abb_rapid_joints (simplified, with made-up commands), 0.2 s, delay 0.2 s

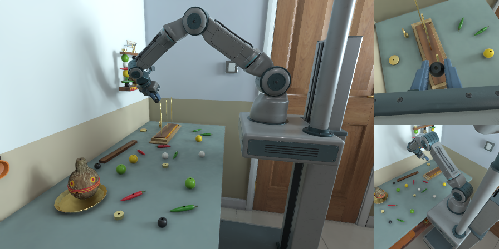R joints -5 49 -12 80 -39 67 -59, 625 -182 263, -18 -68 -71, -97 26 0, 24. Torso joints 592. Base. Camera 229 862 434, 20 -94 -28, -98 -21 1
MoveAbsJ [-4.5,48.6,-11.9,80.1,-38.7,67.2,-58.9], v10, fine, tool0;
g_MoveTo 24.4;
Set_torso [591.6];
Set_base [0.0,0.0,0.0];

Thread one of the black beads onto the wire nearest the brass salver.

MoveAbsJ [-2.0,48.6,-12.8,82.1,-39.8,63.6,-59.7], v100, fine, tool0;
g_MoveTo 18.4;
Set_base [0.1,0.0,0.0];
